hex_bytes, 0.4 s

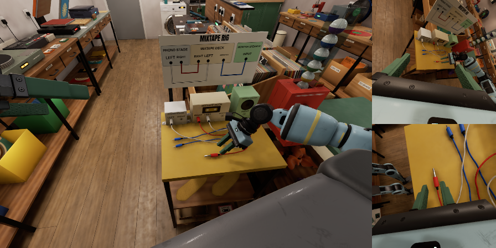R 148 519 385, -55 83 -8, -13 1 99, 30. L -212 153 207, 41 56 72, 89 -42 -18, 110. Base. Camera 1402, 0 70 71, 100 0 0

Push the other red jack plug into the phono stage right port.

80A800842800800800BB3800800800800800800000800800800
